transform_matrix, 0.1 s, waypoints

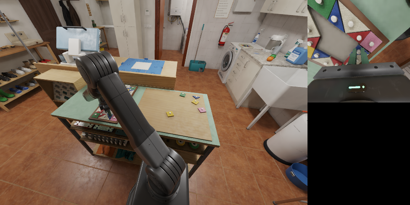R 401 465 36, 0 0 -100, -72 -69 0, 12. Base. Head 11 42. Camera -87 19 666, 73 14 -67, 20 -98 0
matrix: 0.694 -0.720 -0.001 0.401 -0.720 -0.694 0.000 0.465 -0.001 0.000 -1.000 0.036; gripper: 0.012
base: 0.000 0.000 0.000
head: 0.198 0.732

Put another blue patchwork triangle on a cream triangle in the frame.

matrix: 0.697 -0.717 0.005 0.396 -0.717 -0.697 -0.001 0.463 0.004 -0.003 -1.000 0.028; gripper: 0.000
base: 0.000 -0.001 0.000
head: 0.190 0.732
